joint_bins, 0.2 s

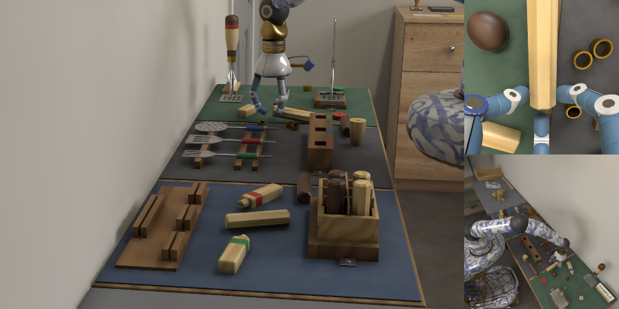R joints 43 60 13 72 -14 50 -90, 524 -335 35, -1 1 -100, 46 89 0, 31, tips 0 -23 146, 22 13 146, -19 11 146. Torso joints 576. Base. Camera 411 1467 512, 11 -94 -32, -99 -12 0

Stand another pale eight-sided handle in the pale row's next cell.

128 115 128 129 129 143 128 51 128 128 128 128 128 128 128 128 128 128 128 128 128
